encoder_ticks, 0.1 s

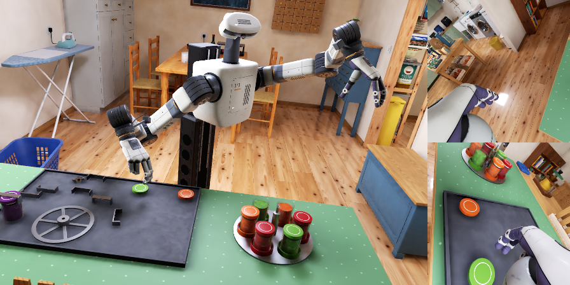R joints -42 13 92 127 82 -98 -38, 107 -537 78, 1 0 -100, 100 -7 1, 67, tips 15 6 124, 24 88 125, 6 88 126, -10 40 66, -21 39 60. L joints 110 6 -71 65 68 -98 54, 630 -19 414, 0 0 -100, -100 0 0, 96, tips 15 12 123, 21 -106 124, 4 -106 125, -13 -107 122, -28 -104 102. Torso joints 616. Base. Camera 920 -1146 684, -57 71 -42, 75 65 9
1573,2199,3093,3489,2981,931,1618,67,15,6,124,24,88,125,6,88,126,-10,40,66,-21,39,60,3303,2120,1241,2788,2817,935,2667,96,15,12,123,21,-106,124,4,-106,125,-13,-107,122,-28,-104,102,616,0,0,2048

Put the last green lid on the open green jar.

1583,2176,3061,3477,2948,953,1585,68,15,6,124,24,89,125,6,89,126,-10,40,66,-21,39,59,3303,2120,1241,2788,2817,935,2667,96,15,12,123,21,-106,124,4,-106,125,-13,-107,122,-28,-104,102,616,0,0,2048
